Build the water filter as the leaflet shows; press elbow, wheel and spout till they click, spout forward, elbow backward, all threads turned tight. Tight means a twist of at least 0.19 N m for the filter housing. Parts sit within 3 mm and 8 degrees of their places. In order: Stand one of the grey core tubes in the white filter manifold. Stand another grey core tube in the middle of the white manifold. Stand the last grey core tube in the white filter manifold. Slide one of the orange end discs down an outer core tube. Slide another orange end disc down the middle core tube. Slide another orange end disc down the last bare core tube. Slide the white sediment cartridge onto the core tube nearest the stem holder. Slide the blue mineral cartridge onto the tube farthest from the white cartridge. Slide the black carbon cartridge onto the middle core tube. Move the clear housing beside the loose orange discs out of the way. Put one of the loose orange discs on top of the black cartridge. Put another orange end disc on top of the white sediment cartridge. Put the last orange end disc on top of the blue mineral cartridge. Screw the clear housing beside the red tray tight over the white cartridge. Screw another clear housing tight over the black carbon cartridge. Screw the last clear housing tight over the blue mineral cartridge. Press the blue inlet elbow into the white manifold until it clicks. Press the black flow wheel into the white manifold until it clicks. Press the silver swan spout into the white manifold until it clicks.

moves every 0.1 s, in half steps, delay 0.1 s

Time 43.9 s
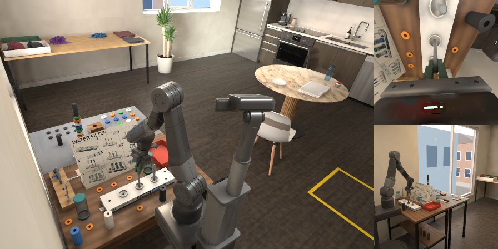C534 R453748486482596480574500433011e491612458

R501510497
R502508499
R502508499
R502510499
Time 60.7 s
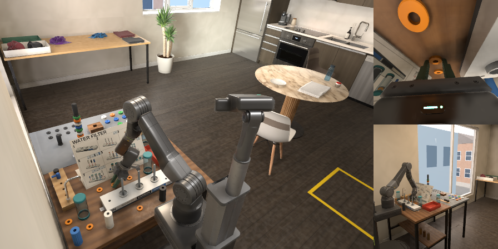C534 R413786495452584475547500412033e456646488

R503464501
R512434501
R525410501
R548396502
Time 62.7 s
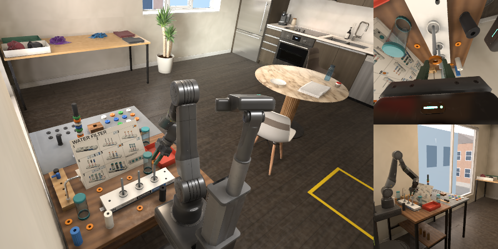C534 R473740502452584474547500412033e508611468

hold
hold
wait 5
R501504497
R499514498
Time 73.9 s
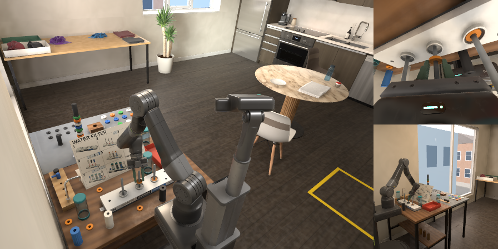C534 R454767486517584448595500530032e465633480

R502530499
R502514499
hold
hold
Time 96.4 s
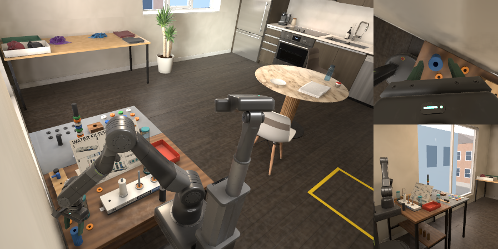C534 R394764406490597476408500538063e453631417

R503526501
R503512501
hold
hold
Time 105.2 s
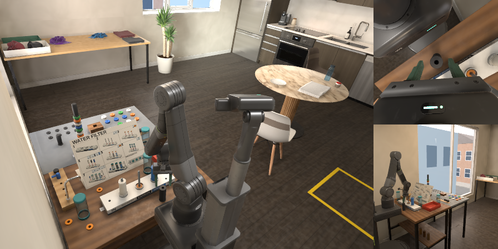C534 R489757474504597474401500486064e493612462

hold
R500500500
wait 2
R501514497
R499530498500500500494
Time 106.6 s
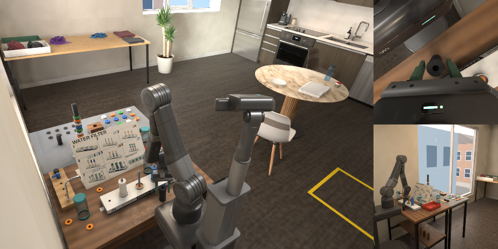C534 R489771474504597474401500486055e479622476

hold
hold
hold
hold
hold
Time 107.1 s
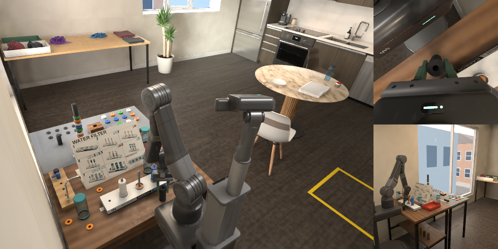C534 R489771474504597474401500486039e479622475

hold
hold
R500484500
R499466498
R494436501
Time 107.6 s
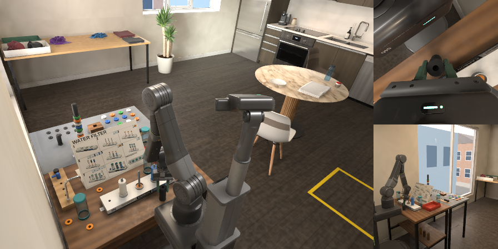C534 R489769474504597474401500486039e480621474

R483410506
R463396512
R446394518
R431396524
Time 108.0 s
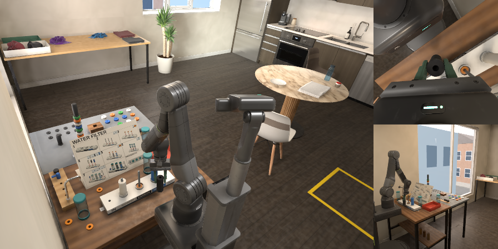C534 R483749476504597475401500486039e497610457

R424402527
R420408527
R420414527
R426430526
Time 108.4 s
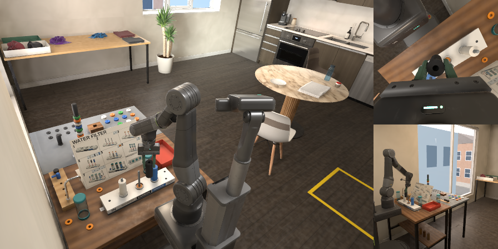C534 R467729482504597475401501486039e507606446

R438450523
R454486516
R471518510
R485528505
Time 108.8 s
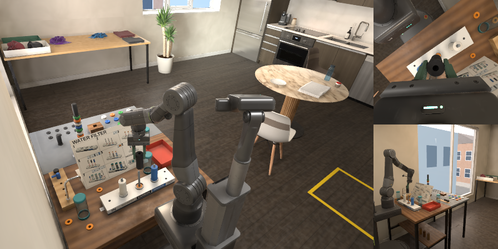C534 R455721486504597474401501486039e504607447

R496522502
R502512499
R502504499
hold
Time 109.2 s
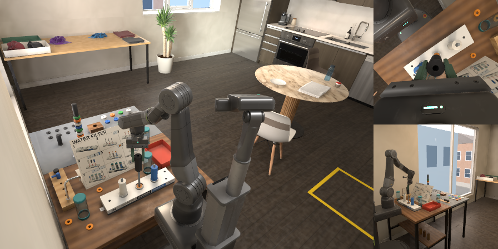C534 R454726486504597474401500486039e500608450

R500500500
hold
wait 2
R502506499
R503516501
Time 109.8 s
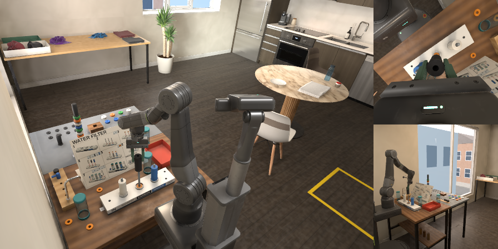C534 R454726486504597474401500486039e499608450

R503538501
R502558499
R502572499
R502574499
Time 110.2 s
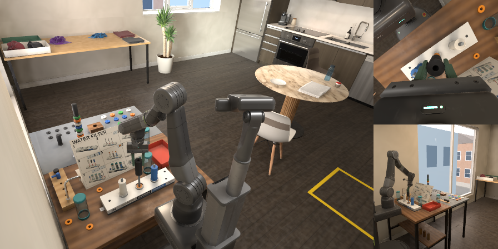C534 R454736486504596474401500486039e494610453

R502574499
R502572499
R502562499
R502550499
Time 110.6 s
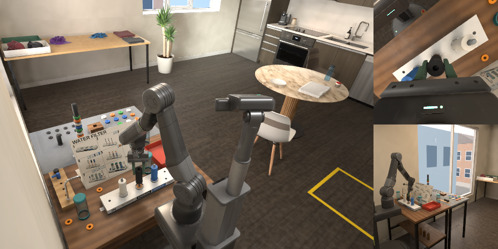C534 R454752486504596474401501486039e483616461

R502534499
R502520499
hold
R502500499
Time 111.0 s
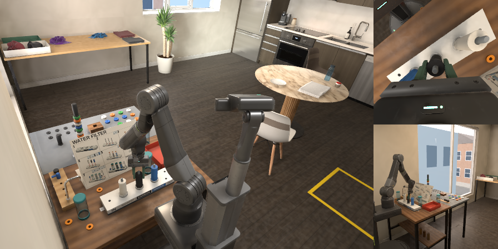C534 R454759486504597474401500486039e476620466

hold
hold
R502500499500500500515
hold
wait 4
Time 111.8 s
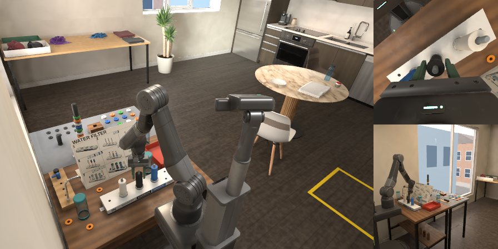C534 R454759486504597474401500486054e476620466

R502496499
R502482499
R502462499
R502432499
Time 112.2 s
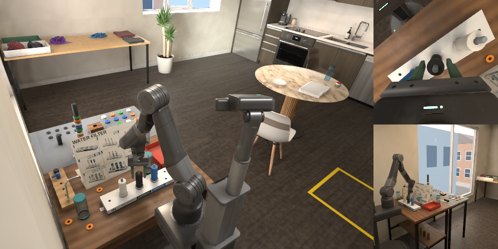C534 R454756486504597474401500486054e477619465

R494410492501500502506
R454418467505500502500
R414442441510500502511
R388468425512500501500
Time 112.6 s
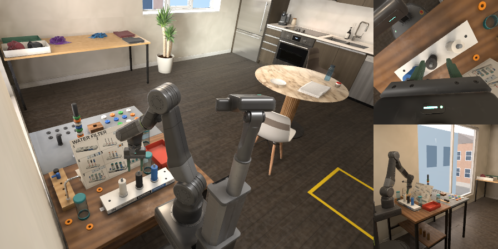C534 R448740482503597477401500487056e488612455

R381484419513500503505
R380490418513500503500
R380492418513500503505
R383492420513500503500
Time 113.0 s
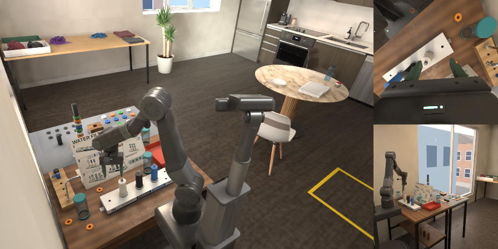C534 R422736465502599487401501486075e482613445

R388494425513500503505
R391498427511500504500
R398508431511500504500
R424530447508500503500
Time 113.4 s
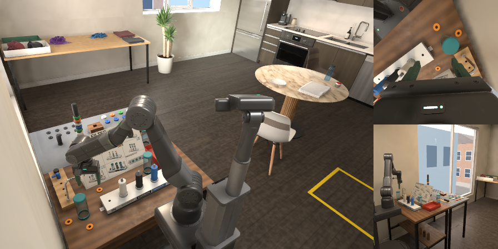C534 R398735449501600496401501486080e470618436

R451548466505500502500
R478546487
R494530496
R503516501
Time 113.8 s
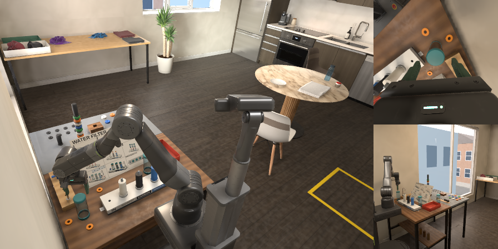C534 R388744442501600500401501486080e458625431

R503506501
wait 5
R503498501
hold
hold
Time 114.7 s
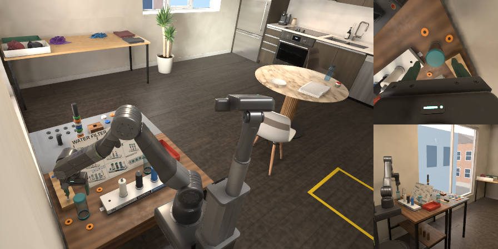C534 R388745443500600500401500486080e457626431

hold
R504510500
R504522500501500502495
R504534500
R503542501500500500492
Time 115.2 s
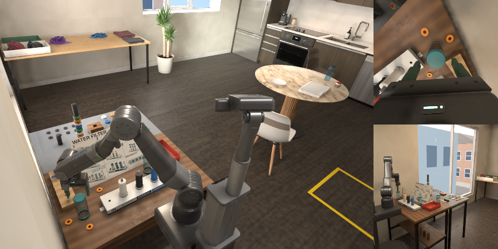C534 R388748443500600500401500486080e456627431

R503536501
R503522501
hold
R502500499
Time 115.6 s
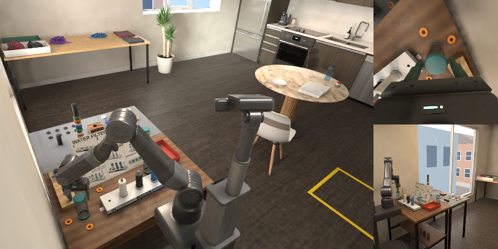C534 R389755443500600500401500486072e452630430

R500498500500500500472
hold
hold
hold
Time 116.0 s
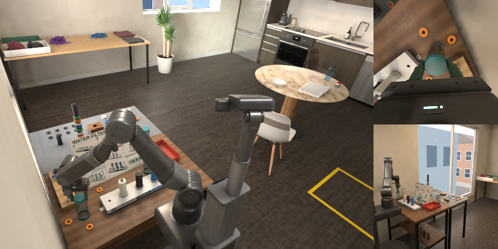C534 R389755443500600500401500486056e452630430

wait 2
R503484501
R508466498
R538446490
R573440481
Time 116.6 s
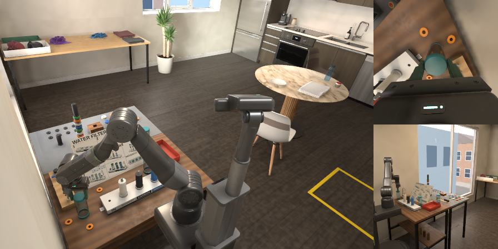C534 R389752443500600500401500486056e454629430

R604448472
R621466465
R626486465
R620502466
